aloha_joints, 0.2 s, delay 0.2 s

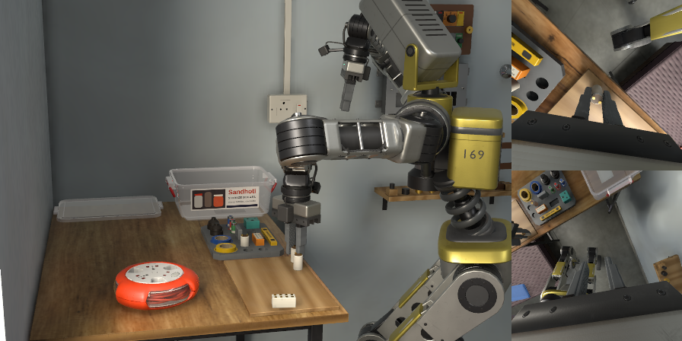R joints 127 57 -77 130 127 -103 66, 269 -181 323, 16 5 -99, 26 -96 -1, 30. L joints 100 53 -119 132 -100 71 -41, 310 188 36, 0 1 -100, -86 51 1, 20. Torso joints 315. Base. Camera -58 1747 594, 28 -93 -23, -96 -29 1
[1.746, 0.924, -2.074, 2.309, -1.737, 1.241, -0.714, 0.18, 2.215, 0.987, -1.347, 2.278, 2.209, -1.796, 1.151, 0.27, 0.315, 0.000, 0.000, 0.000]

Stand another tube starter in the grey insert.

[1.790, 0.856, -2.019, 2.218, -1.620, 1.268, -0.609, 0.17, 2.213, 0.988, -1.348, 2.278, 2.206, -1.795, 1.149, 0.27, 0.316, 0.000, 0.000, 0.000]
